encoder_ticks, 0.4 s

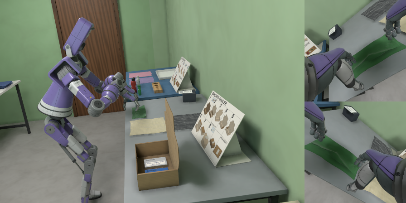R joints 61 33 -53 119 25 -96 59, 455 -87 70, -14 0 -99, 99 -2 -14, 70, tips 15 5 124, 21 89 126, 4 90 125, -13 89 121. L joints 52 25 -41 118 18 -99 47, 458 83 70, -14 0 -99, -99 2 14, 70, tips 15 -4 124, 21 -89 125, 4 -89 125, -12 -90 122. Torso joints 444. Base. Camera 483 -2033 779, 7 94 -33, 99 -10 -9
2741,2419,1447,3402,2333,955,2722,70,15,5,124,21,89,126,4,90,125,-13,89,121,2644,2331,1579,3393,2256,917,2581,70,15,-4,124,21,-89,125,4,-89,125,-12,-90,122,444,0,0,2048

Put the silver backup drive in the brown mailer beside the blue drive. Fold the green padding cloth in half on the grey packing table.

2767,2400,1456,3335,2345,982,2690,70,15,4,124,21,89,126,4,90,125,-13,89,122,2676,2313,1585,3326,2265,944,2555,70,15,-4,124,21,-90,125,4,-89,125,-12,-90,122,444,0,0,2048
